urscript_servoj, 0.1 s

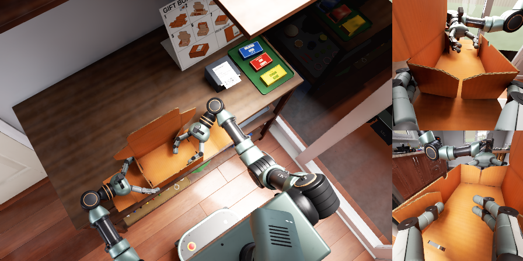R joints 21 4 72 76 -112 -3, 453 -56 900, -33 90 -29, 94 35 0, 53, tips 0 -34 146, 12 36 147, -12 35 147. L joints 12 13 84 86 -92 6, 485 102 901, 2 -96 -29, -100 -2 1, 126, tips 0 89 135, 12 -79 141, -12 -78 143. Torso joints 719. Base. Camera 158 93 2089, 28 -20 -94, -56 -83 1
servoj([0.3681, 0.0641, 1.2652, 1.3332, -1.9481, -0.0545]) # right
rq_move(147) # right
set_thumb([0.000, -0.034, 0.146]) # right
set_index([0.012, 0.036, 0.147]) # right
set_middle([-0.012, 0.035, 0.147]) # right
servoj([0.2047, 0.2301, 1.4620, 1.5043, -1.6057, 0.1004]) # left
rq_move(0) # left
set_thumb([0.000, 0.089, 0.135]) # left
set_index([0.012, -0.079, 0.141]) # left
set_middle([-0.012, -0.078, 0.143]) # left
set_torso([0.719])
set_base([0.000, 0.000, 0.0000])

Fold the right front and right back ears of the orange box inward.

servoj([0.3492, 0.1067, 1.2880, 1.3787, -1.8932, -0.0302]) # right
rq_move(139) # right
set_thumb([0.000, -0.038, 0.146]) # right
set_index([0.012, 0.037, 0.147]) # right
set_middle([-0.012, 0.036, 0.147]) # right
servoj([0.2012, 0.2261, 1.4574, 1.4982, -1.5997, 0.1066]) # left
set_thumb([0.000, 0.073, 0.143]) # left
set_index([0.012, -0.077, 0.142]) # left
set_middle([-0.012, -0.049, 0.151]) # left
set_base([0.000, 0.000, 0.0002])
